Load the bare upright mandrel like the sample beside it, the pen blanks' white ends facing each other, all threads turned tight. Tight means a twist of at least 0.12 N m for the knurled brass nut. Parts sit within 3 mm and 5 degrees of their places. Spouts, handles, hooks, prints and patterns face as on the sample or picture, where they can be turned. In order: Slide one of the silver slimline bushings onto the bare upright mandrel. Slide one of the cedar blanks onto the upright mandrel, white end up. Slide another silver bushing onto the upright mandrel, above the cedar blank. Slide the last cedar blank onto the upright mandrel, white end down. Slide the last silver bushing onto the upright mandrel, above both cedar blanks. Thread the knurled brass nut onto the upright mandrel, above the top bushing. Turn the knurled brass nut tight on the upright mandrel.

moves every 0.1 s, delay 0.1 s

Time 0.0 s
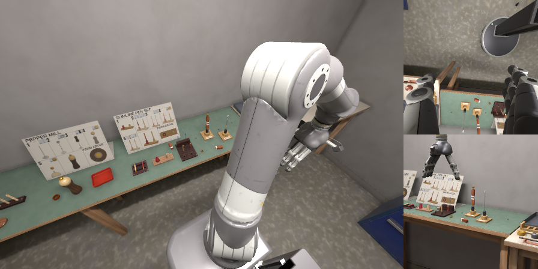C547 R608642352500600500412500452152t500408676i530590678m500590678r470590678e532530307

hold
B501500496
B502500486
B503500471
R501500500 B505500457
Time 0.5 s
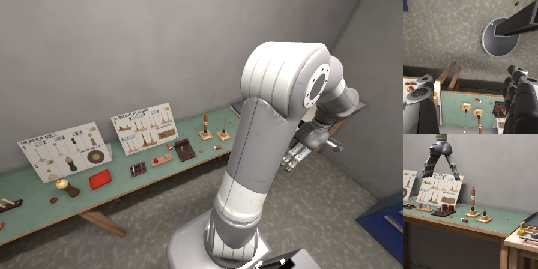C547 R608642352500600500412500452152t500408676i530590678m500590678r470590678e532530307

R501500499 B507500446
B508500438
R500500500 B509499431
B509499428
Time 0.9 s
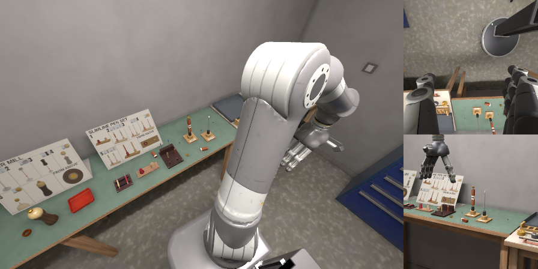C547 R609642352500600500412500452152t500408676i530590678m500590678r470590678e532530307

B509499428
B509499431
B509499435
B507500443
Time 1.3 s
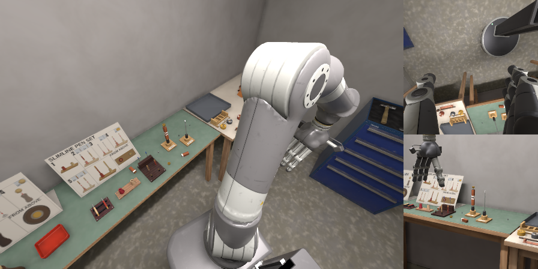C547 R609642352500600500412500452152t500408676i530590678m500590678r470590678e531530306

B506500454
B504500466
B502500480
B502500493
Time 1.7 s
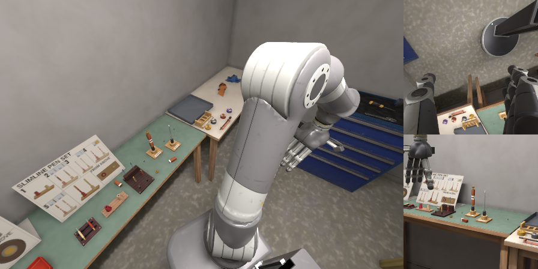C547 R609642352500600500412500452152t500408676i530590678m500590678r470590678e532530307

R499500500 B509500497
B520500495
R498500503 B532500491
B543499487
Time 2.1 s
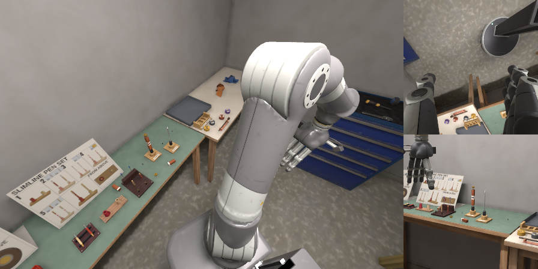C547 R608642352500600500412500452152t500408676i530590678m500590678r470590678e533530305

B551499484
B558499484
B562499483
B562499482
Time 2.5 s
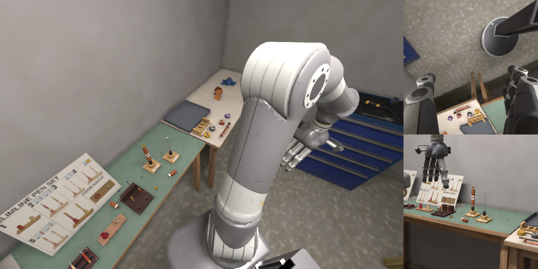C547 R608642352500600500412500452152t500408676i530590678m500590678r470590678e532530307

B561499482
B558499483
B551499485
B542499488
